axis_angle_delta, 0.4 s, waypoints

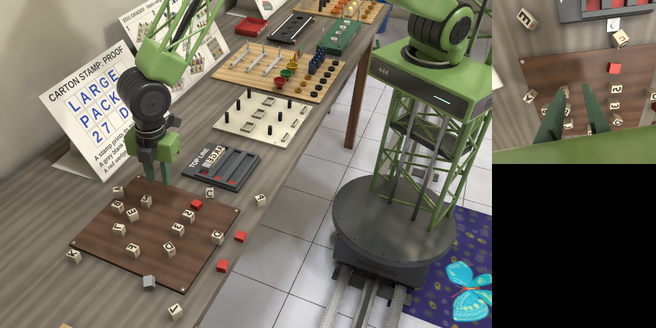R 950 -85 892, -1 0 -100, -59 81 0, 30. Base. Camera 1262 670 1611, -46 -61 -64, -80 60 0

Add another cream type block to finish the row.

position: 13.1 3.8 -2.3; rotation: 0.01 -0.05 1.00 4.9
base: 0.0 0.0 0.0
